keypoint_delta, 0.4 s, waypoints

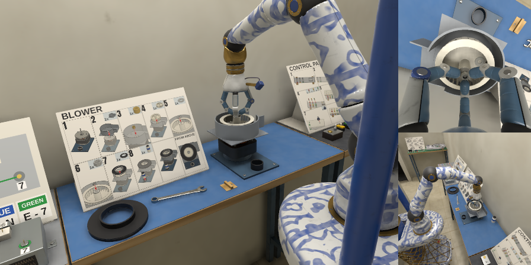R 107 364 989, 1 100 0, -94 0 -35, 18, tips 0 -17 133, 15 9 133, -14 9 133. Base. Camera 1351, -3 39 92, 100 7 0

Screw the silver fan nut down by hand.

R500500500481500509520500489t500504500i497497500m504497500 B500500500
